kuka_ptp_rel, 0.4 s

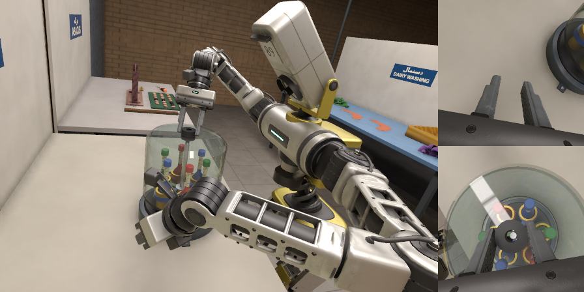R joints 133 50 -104 123 -59 61 4, 357 -73 298, 19 46 -87, 92 -38 0, 41. L joints 96 68 -96 109 -72 52 -25, 475 202 171, 32 -56 -77, -87 -50 0, 30. Torso joints 331. Base. Camera 525 645 571, -32 -86 -39, -95 28 16

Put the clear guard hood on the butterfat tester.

R: PTP_REL {A1 -2.02, A2 0.60, A3 -1.61, A4 2.20, A5 -3.43, A6 -2.53, A7 0.96}
R: GRIP(31.1)
